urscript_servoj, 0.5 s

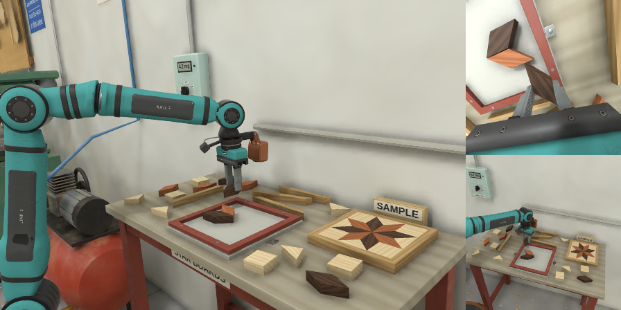R joints 4 4 97 0 78 -20, 701 -43 934, 0 1 -100, -27 96 1, 37. Camera 397 -1138 1291, 26 94 -22, 96 -29 -7
servoj([0.0686, 0.0785, 1.7003, 0.0065, 1.3571, -0.3448])
rq_move(169)

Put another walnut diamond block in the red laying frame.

servoj([0.1985, 0.0975, 1.6994, 0.0011, 1.3372, -0.6260])
rq_move(254)
